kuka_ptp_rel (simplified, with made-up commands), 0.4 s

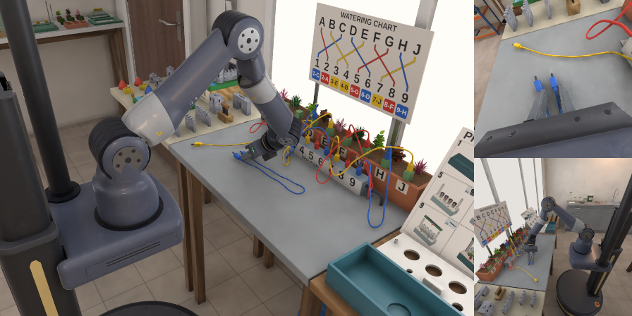R joints 3 60 84 54 61 42, 513 133 838, -9 71 -69, 99 12 0, 26. Torso joints 518. Base. Camera -159 -787 1532, 48 70 -53, 83 -55 1

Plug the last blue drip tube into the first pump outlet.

PTP_REL {A1 -1.92, A2 0.51, A3 -0.67, A4 1.10, A5 -0.83, A6 0.90}
GRIP(25.8)
